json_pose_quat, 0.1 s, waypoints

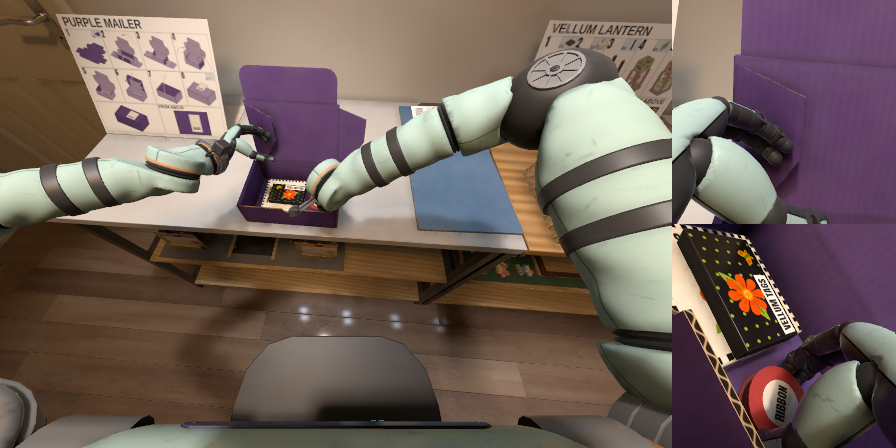R 513 49 814, 0 0 -100, 96 29 0, 46, tips 13 11 104, 17 70 105, 3 70 105. L 576 157 945, 32 -74 -59, -95 -28 -16, 50, tips 12 -8 105, 18 -71 105, 4 -70 105. Base. Head 0 49. Camera 163 1 1297, 51 0 -86, 0 -100 0
{"right": {"position": [0.513, 0.049, 0.814], "rotation": [0.001, 0.595, 0.804, 0.002], "gripper": 0.046, "thumb": [0.013, 0.011, 0.104], "index": [0.017, 0.070, 0.105], "middle": [0.003, 0.070, 0.105]}, "left": {"position": [0.576, 0.157, 0.945], "rotation": [0.207, 0.694, -0.562, 0.400], "gripper": 0.050, "thumb": [0.012, -0.008, 0.105], "index": [0.018, -0.071, 0.105], "middle": [0.004, -0.070, 0.105]}, "base": [0.000, 0.000, 0.000], "head": [0.001, 0.849]}

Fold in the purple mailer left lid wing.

{"right": {"position": [0.512, 0.048, 0.806], "rotation": [-0.001, 0.592, 0.806, -0.002], "gripper": 0.032, "thumb": [0.014, 0.031, 0.101], "index": [0.016, 0.057, 0.103], "middle": [0.003, 0.063, 0.104]}, "left": {"position": [0.540, 0.191, 0.941], "rotation": [0.259, 0.653, -0.603, 0.378], "gripper": 0.049, "thumb": [0.012, -0.009, 0.105], "index": [0.018, -0.071, 0.106], "middle": [0.004, -0.072, 0.105]}, "base": [0.000, 0.000, -0.001], "head": [-0.007, 0.846]}
